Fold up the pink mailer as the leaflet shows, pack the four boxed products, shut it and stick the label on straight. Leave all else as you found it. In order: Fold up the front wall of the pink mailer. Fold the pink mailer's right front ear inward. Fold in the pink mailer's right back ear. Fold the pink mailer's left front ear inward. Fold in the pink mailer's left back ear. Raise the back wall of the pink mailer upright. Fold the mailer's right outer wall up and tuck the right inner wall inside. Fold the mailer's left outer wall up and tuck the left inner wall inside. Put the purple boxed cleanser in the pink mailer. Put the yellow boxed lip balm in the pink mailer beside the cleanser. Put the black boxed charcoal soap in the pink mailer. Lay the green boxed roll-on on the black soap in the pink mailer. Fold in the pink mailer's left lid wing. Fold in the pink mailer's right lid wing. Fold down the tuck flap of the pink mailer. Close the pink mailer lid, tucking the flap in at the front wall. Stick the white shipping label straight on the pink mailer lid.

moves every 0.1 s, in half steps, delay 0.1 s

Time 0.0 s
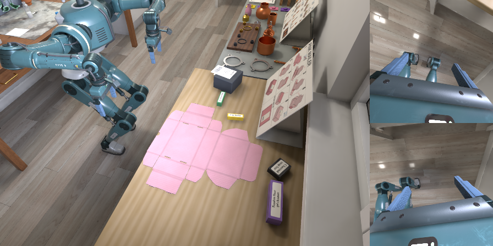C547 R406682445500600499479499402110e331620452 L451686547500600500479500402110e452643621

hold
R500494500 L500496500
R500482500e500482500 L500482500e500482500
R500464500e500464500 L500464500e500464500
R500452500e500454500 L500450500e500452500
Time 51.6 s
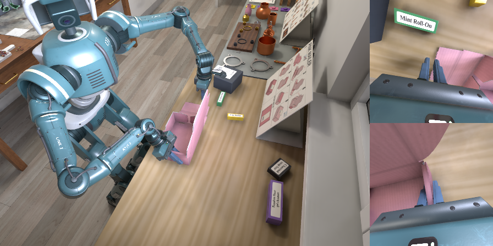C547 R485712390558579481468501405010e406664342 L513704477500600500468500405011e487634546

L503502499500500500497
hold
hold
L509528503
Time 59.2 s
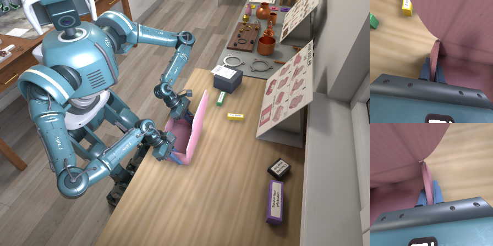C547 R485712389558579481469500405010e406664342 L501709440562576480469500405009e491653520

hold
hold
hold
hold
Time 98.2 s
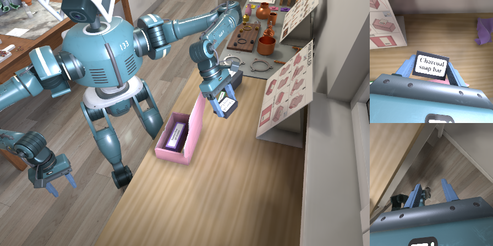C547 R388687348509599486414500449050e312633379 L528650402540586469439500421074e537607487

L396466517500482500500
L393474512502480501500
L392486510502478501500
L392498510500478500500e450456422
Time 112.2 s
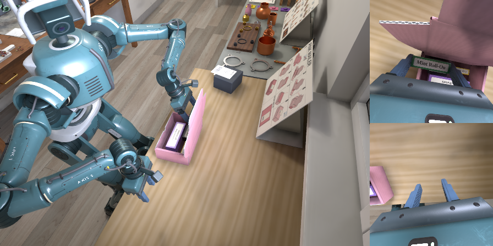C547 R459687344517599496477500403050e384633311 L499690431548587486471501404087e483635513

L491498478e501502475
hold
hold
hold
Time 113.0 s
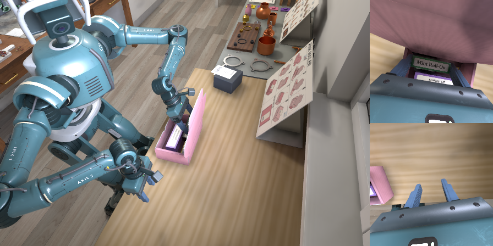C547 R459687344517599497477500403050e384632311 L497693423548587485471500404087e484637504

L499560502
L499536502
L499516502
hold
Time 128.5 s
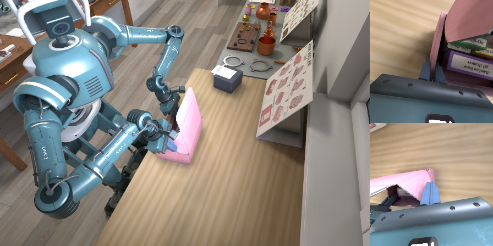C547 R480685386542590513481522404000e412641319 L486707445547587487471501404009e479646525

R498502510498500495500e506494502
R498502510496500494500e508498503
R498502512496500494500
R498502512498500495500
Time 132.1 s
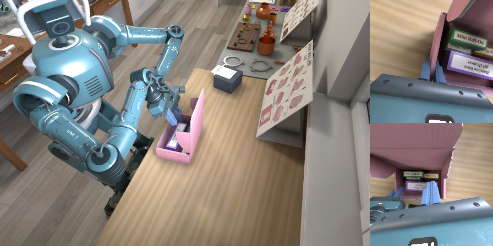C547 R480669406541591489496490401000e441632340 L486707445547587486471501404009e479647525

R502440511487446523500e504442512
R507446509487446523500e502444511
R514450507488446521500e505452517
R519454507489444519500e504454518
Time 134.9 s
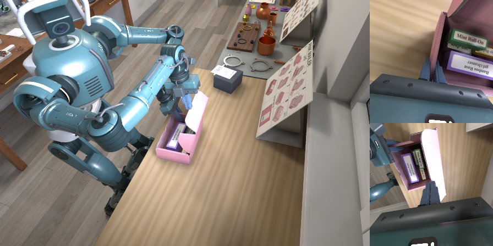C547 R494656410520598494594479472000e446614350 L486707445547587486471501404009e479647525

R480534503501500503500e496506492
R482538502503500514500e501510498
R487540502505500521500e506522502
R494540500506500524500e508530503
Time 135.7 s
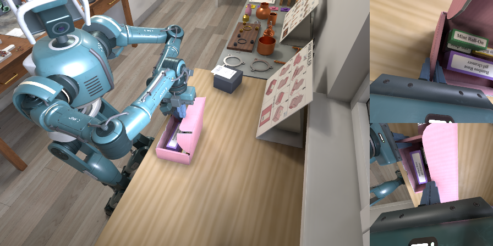C547 R489668412507600498596492472000e446621349 L486707445547587486471501404009e479647525

hold
R508474495501500504540
R517444494503500510529
R527430491
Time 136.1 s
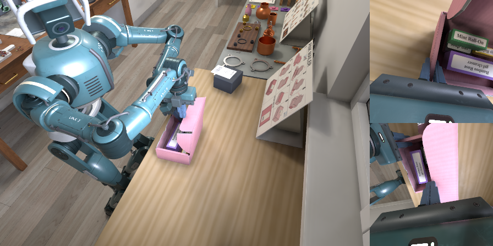C547 R489667412506600498596494472003e447620349 L486707445547587486471501404009e478647525

R529438491502500507536
R536454490
R538476488502500505540
R536496490503500510500
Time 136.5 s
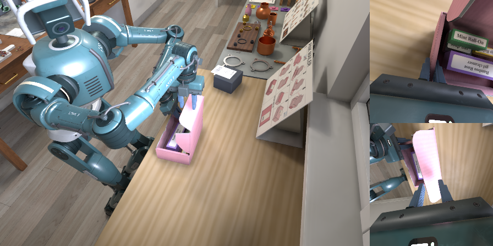C547 R495654410501600500596499472039e448615353 L486707445547587486471501404009e478647525

R529512491505500517533
R514534497505500517500
R502550501505500517500
R495560502504500518500e506532507
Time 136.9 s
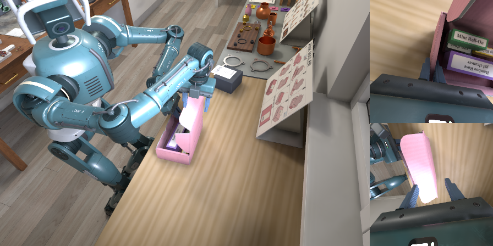C547 R501654408493600502596508472066e451617358 L486707445547587486471501404009e478647525

R495562502506502519480e509530510
R499554502505502515500
R502544501503500510467
R500534500502500507500
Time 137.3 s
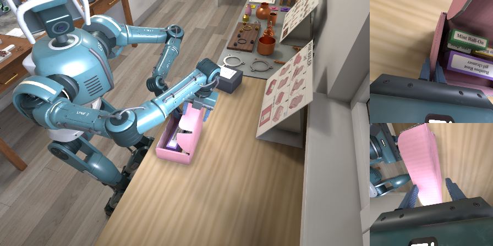C547 R499667409478597507593523472065e452623360 L486707445547587486471501404009e478646525

R500524500502500507470
R500514500502500507500
R497510501502500505500
R497506501
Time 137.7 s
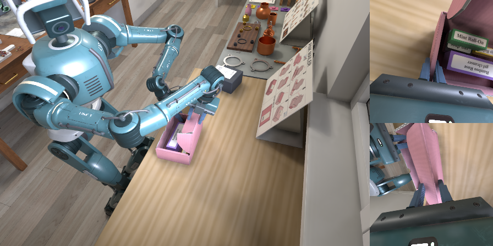C547 R499672409473596508592528473030e453626361 L486707445547587486471501404009e478646525

R498504499
R500502500
hold
hold
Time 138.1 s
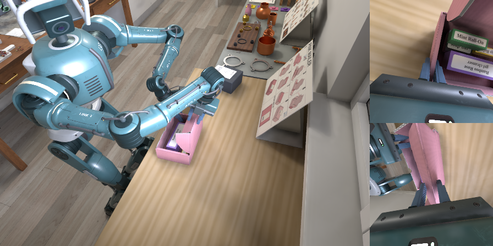C547 R498672409472596509592529473027e453626361 L486707445547587486471501404009e478646525

L498514499501500504514
L499510497
L504500495
L501486498499500502508
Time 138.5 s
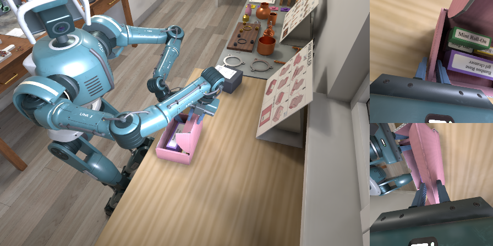C547 R498672409472595509592530473027e453627361 L486709445545588487471500404023e478647524

L496466501502498507500
L489444502503498514500e509460499
L484434503506500517500
R498502499 L486434510506504517500
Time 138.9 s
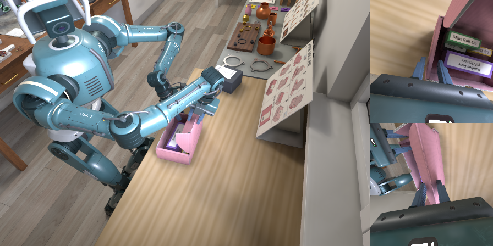C547 R498672409472596509592530473027e453627361 L485702445541590488472500404030e479643524

R484504503499500497500 L496444535503516514500
R469508508496500492500 L509458563502528511497
R464512510494500481500 L517468576502534507500
R465514508491500471500e477490453 L520472573503536503500
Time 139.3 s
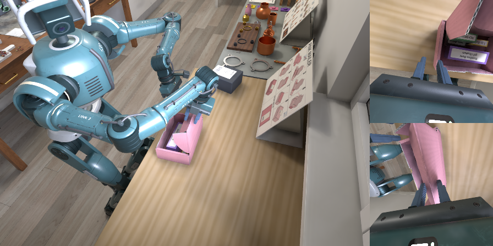C547 R495673410474596508592527472028e452627358 L484690452530595487462499408028e477635534

R465516508489500466500 L524480568505538498500
R467518509487500465500 L530486564508538495517
R468522507489498466500 L532494559509536493500
R469524508489498466500 L534496553510534489500
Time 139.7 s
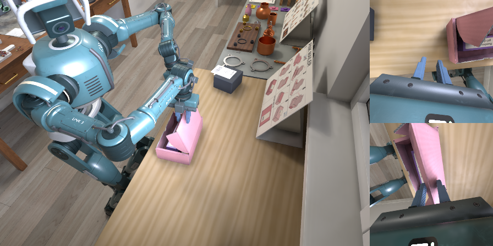C547 R488675412501600500596499471027e447625350 L490685468526595483436504423031e466631551

R470526506489500466500 L534498553511534487500
R472528507490500469500 L535498551510534489500
R475530506490500469500 L535500551510536489500
R475532504490500469500 L535498549511536487500
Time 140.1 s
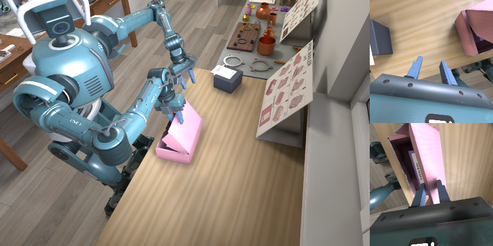C547 R483679414522597494593477472028e445625347 L496684478529594482422513439044e457630559

R477534504490500469500 L535498549511534487500
R480536503489500471500 L535498549509534486500
R482536502489500471500e513512522 L535500551509534488500
R484536503489500471500 L535500551510534489500
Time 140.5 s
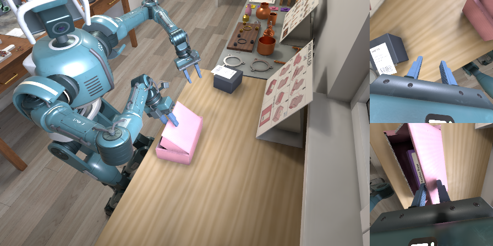C547 R478685415544589487585454475028e446627348 L503684488533592481411525462044e450630565

R487536502491500471500 L535498551511534487500
R489536502494500476506 L535498549509536486500
R490524503499500497500 L533498548509536488500
R490510503504500523504 L533498548510534489500
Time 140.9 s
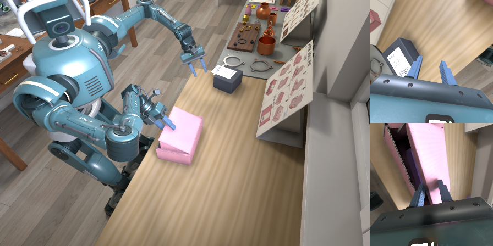C547 R475692416562577482574436478034e449631353 L510683499537591479407535487044e443630569

R493500502510500536500 L535498551511534487500
R493498502512500538503 L535498551511534487500
R493500502512500538500 L533498550509534486500
R493500502512500538500 L533498548509536486500
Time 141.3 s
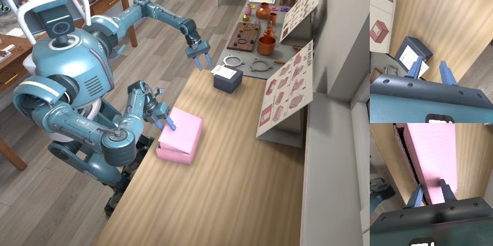C547 R473693416542590487586456475044e448631350 L518683511539589476411543516044e438630571

R493504502512500538500e492496486 L533498550511536487500
R492506504512500538500 L533498550510534489500
R494510504512500536500 L533498548510534489500
R494514504512500536500 L532498546509532488500
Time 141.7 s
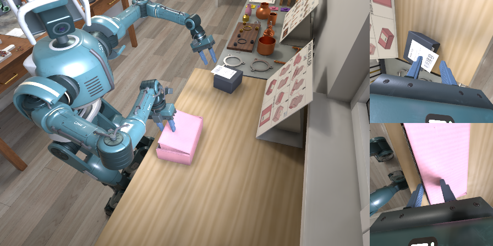C547 R472693417520598494594479472043e446630347 L524682520540587473421548538044e436630572

R495520502510500531500 L521500529507522492500
R497522501508500524500
R500526500505500515500 L500500500
R503526499503500510500
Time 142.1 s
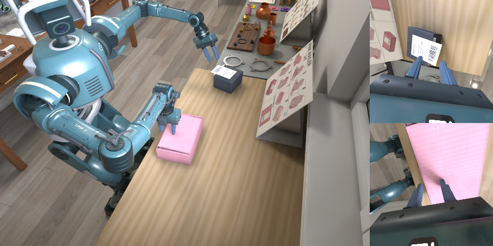C547 R471697417496600502596505471042e445635347 L528682527540586470431550552044e437630572

R503520499501500504503
R503512499500500500503
hold
hold
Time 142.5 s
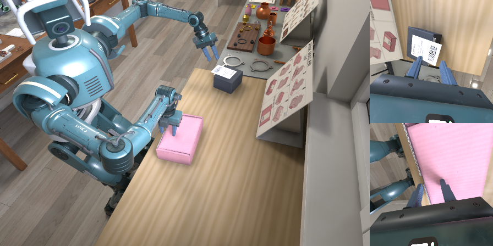C547 R471699417494600502596507472043e445636347 L528682527541586470431550552044e437630572

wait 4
L503504499
hold
hold
hold
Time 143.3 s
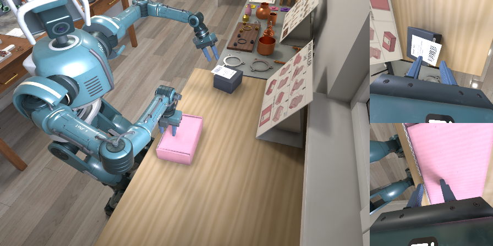C547 R471699417494600502596506472043e445636347 L528682526541586470431550552044e437630572

L511530493
L520558486e527502491
L526568482
L526556482
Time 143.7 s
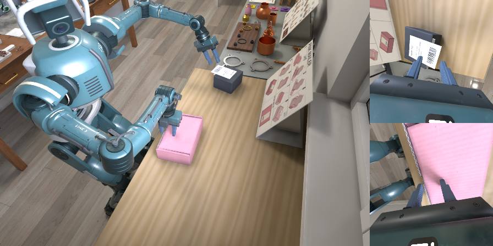C547 R471699417494600502596506472043e445636347 L530688525540587470431550552044e440631571

L520538486
L514514490
L511492493
L511482493500498500496
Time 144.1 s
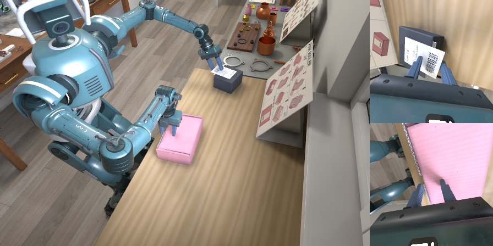C547 R471699417494600502596506472043e445636347 L534696522541587470431550552044e445632568

L511476493
L511476493498500499487
L508484495
L505490498
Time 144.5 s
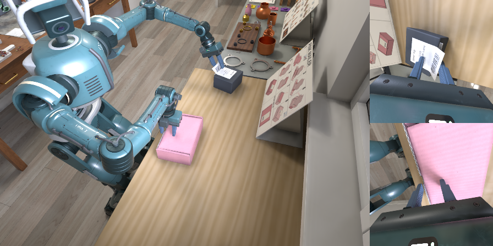C547 R471699417494600502596506472043e445636347 L536691521541586470430551551031e446631567

hold
hold
L502502501502500501490
hold
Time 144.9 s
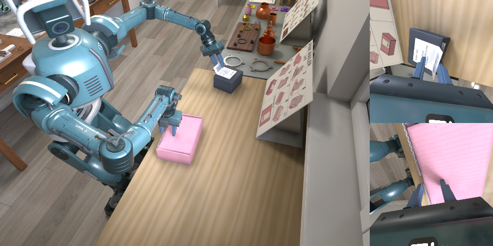C547 R471699417494600502596506472043e445636347 L537690520541586470430551551028e446631567

L500502500500500500500
hold
L502502501500500500482
L502502501
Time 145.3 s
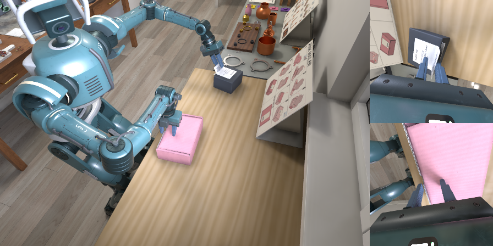C547 R471699417494600502596506472043e445636347 L536690521541586470430550551018e446631567

L499504502
L500504500
L500506500
L497506503
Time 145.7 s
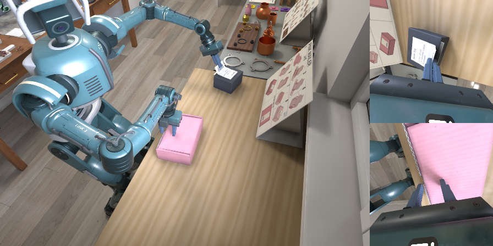C547 R471699417494600502596506472043e445636347 L536690521541586471431550551000e446631567

L496504505
hold
hold
R501484498 L506482496499500502500
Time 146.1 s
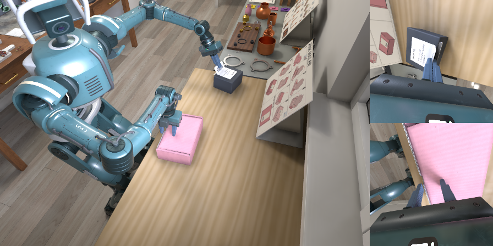C547 R471699417494600502596506472043e445636347 L535691521541586470431551551000e445631568

R496458492499502502527 L511460493
R486446469499506497500 L519440488500500500500
R474452442498512493500 L520436486
R469460421499518491500 L520436486
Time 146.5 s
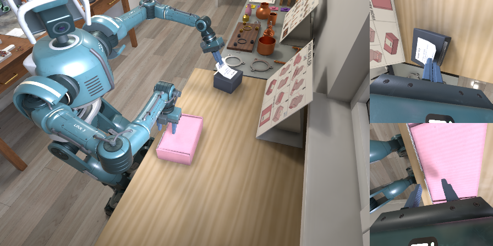C547 R471693416493600502595507471050e444633345 L537685521540587470430550551000e446630567

R466466413498520493500e461486456 L518430485e519480488
R465470410496520492500e422476429 L517424489e519474488
R465470410499520491500 L513426483
R463468410497520490500 L487456453500496500500
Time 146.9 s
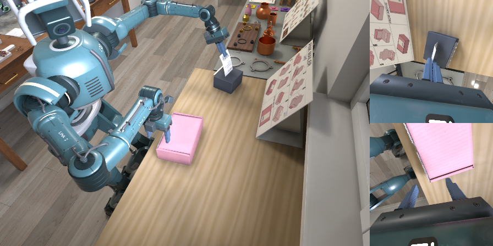C547 R464685400499600500591501459070e430629329 L540671518540587470430550551000e450627565

R464470412497518490500 L464490419500492500500
R465470410497518490500 L451508401500490500500
R467470416496518492500 L450510399500490500500
R479482447497512497500 L449510400500490500500
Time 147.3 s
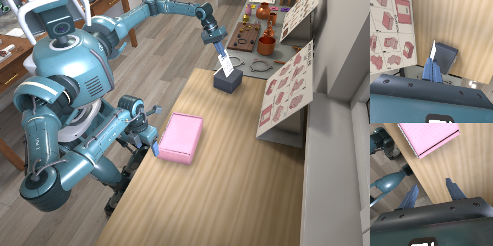C547 R455678378508600499583492445070e409626317 L535664503541587472428550548000e452625563

L450510399500492500500
R501500498 L450510399497492501500e538486465
R502500501500500500500 L449508400497490501500e543486458
L449508400500490500500e548486451
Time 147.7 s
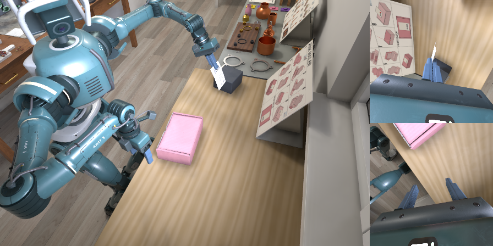C547 R453675372510599497580491441070e401625314 L525666482543587475425550543000e459624558

R500502500 L451508401500490500500e552490438
Re498494499 L452508399500490500500
L449508400499490502500
L449508400499492502500
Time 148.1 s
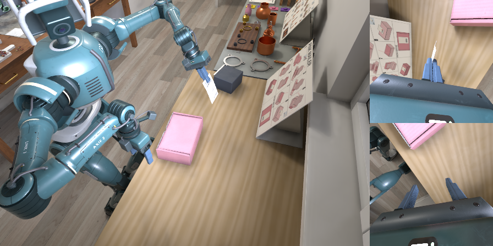C547 R453676372510599497580491441070e401625314 L514668461545587479422550538000e470621545

L449510400500492500500
L451508401498490499500
L449508400498490499500
L452508399500490500500
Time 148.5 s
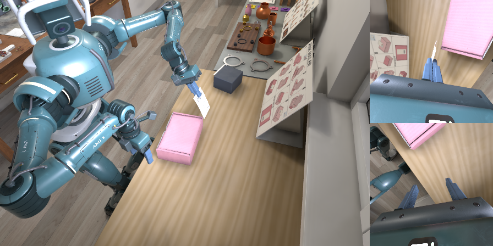C547 R453676372510599497580491441070e401625314 L504670440546587482420550532000e480620525

L450508399500492500500
L449508400500492500500
L453508408500492500500e499496391
L471506440500494500500
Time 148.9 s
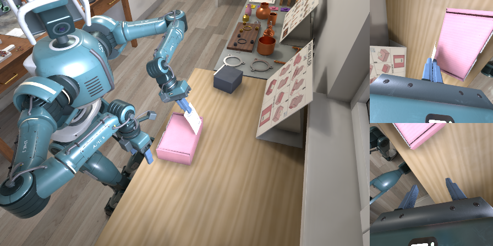C547 R453676372510599497580491441070e401625314 L495671421547587484418550528000e484620501

L490502479
L500500500
hold
hold
